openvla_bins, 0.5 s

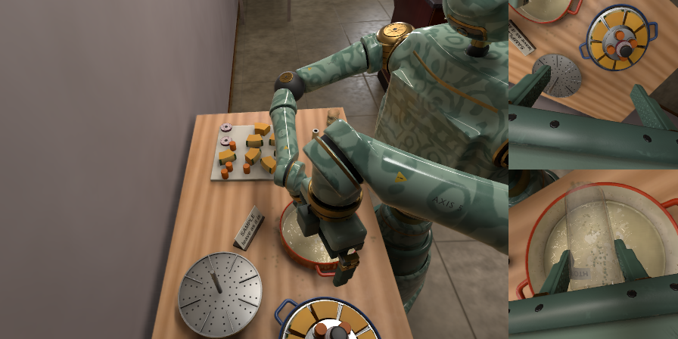R 208 146 902, 56 65 52, -26 73 -63, 57. L 115 126 513, 7 66 74, 30 70 -65, 110. Base. Camera 867, -7 -66 -75

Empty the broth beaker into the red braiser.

66 102 111 139 82 154 108 128 128 128 128 128 128 255 128 128 128
